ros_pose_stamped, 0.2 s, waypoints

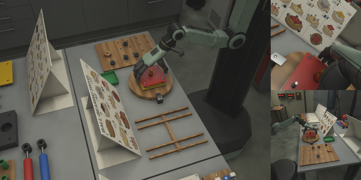R 486 -228 59, 2 2 -100, 87 -49 1, 115, tips 19 -22 142, 28 138 141, 6 135 144, -16 136 140. Base. Camera 1275 382 1071, -49 -45 -75, -67 75 -2
pose: {position: {x: 0.4857, y: -0.2280, z: 0.0586}, orientation: {x: -0.864, y: -0.503, z: -0.014, w: 0.002}}
gripper: {position: 0.1152}
thumb: {thumb_x: 0.0187, thumb_y: -0.0219, thumb_z: 0.1423}
index: {index_x: 0.0276, index_y: 0.1376, index_z: 0.1411}
middle: {middle_x: 0.0056, middle_y: 0.1350, middle_z: 0.1442}
ring: {ring_x: -0.0165, ring_y: 0.1361, ring_z: 0.1397}
base: {forward: 0.0000, left: 0.0000, turn_left: 0.000}

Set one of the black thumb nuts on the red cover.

pose: {position: {x: 0.4854, y: -0.2280, z: 0.1151}, orientation: {x: -0.866, y: -0.500, z: -0.015, w: 0.007}}
thumb: {thumb_x: 0.0198, thumb_y: -0.0230, thumb_z: 0.1411}
index: {index_x: 0.0276, index_y: 0.1354, index_z: 0.1433}
middle: {middle_x: 0.0056, middle_y: 0.1359, middle_z: 0.1441}
ring: {ring_x: -0.0164, ring_y: 0.1364, ring_z: 0.1396}
base: {forward: 0.0001, left: 0.0000, turn_left: 0.000}
